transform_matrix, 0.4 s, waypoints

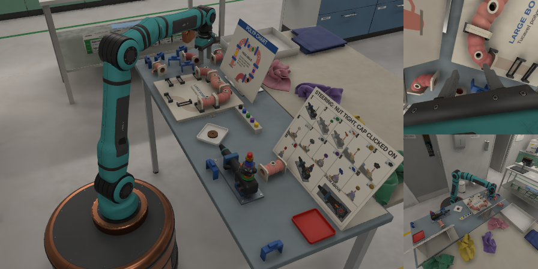R 736 145 950, 0 -1 -100, -98 -20 0, 53. Base. Camera -420 -1108 1848, 52 58 -63, 74 -67 0
matrix: 0.203 -0.979 0.004 0.736 -0.979 -0.203 -0.006 0.145 0.007 -0.003 -1.000 0.950; gripper: 0.053
base: 0.000 0.000 0.000

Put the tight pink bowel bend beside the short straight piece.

matrix: -0.491 -0.871 0.001 0.818 -0.871 0.491 -0.004 0.207 0.003 -0.003 -1.000 0.949
